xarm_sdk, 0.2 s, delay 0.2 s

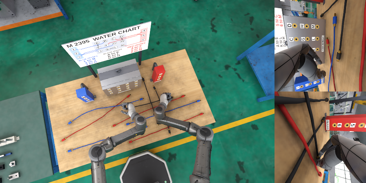R 691 -404 14, -4 -77 -64, 100 -6 1, 1, tips 16 38 134, 18 64 136, 7 47 78, -11 44 70. L 711 1 82, 28 71 -65, -93 36 0, 14, tips 15 -30 134, 17 -71 135, 7 -47 80, -11 -43 71. Base. Camera 509 -47 1350, 23 -8 -97, -30 -95 1
right.set_servo_cartesian([691.1, -404.4, 14.2, 179.5, 50.4, 86.5])
right.set_gripper_position(10)
right.move_thumb(16.5, 38.0, 134.2)
right.move_index(17.8, 63.6, 136.3)
right.move_middle(6.7, 47.2, 78.2)
right.move_ring(-11.2, 44.0, 69.6)
left.set_servo_cartesian([710.5, 0.6, 82.2, -180.0, 49.8, -111.1])
left.set_gripper_position(111)
left.move_thumb(15.1, -29.5, 134.0)
left.move_index(16.6, -71.5, 135.1)
left.move_middle(6.7, -47.0, 80.3)
left.move_ring(-10.9, -43.0, 71.1)
base.move(0.0, 0.0, 0.0)

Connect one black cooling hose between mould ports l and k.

right.set_servo_cartesian([691.1, -400.7, 24.7, 180.1, 50.3, 86.9])
right.set_gripper_position(0)
right.move_thumb(21.7, 78.7, 112.9)
right.move_index(26.0, 20.4, 111.3)
right.move_middle(6.7, 47.2, 74.0)
right.move_ring(-11.2, 44.0, 65.6)
left.set_servo_cartesian([710.7, 0.5, 82.1, -180.0, 49.8, -111.1])
left.set_gripper_position(115)
left.move_thumb(14.9, -29.2, 134.0)
left.move_index(16.4, -72.0, 135.2)
left.move_middle(6.4, -46.7, 80.0)
left.move_ring(-10.2, -43.8, 70.8)
